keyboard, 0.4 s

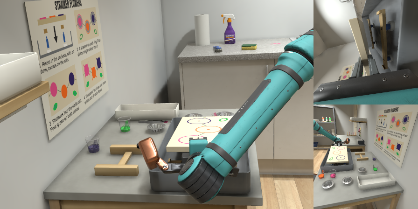R 83 443 1004, 8 9 99, -1 100 -9, 17. Camera 550, -2 29 96, 100 8 0

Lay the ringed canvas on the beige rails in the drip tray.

> f5 k1 x17
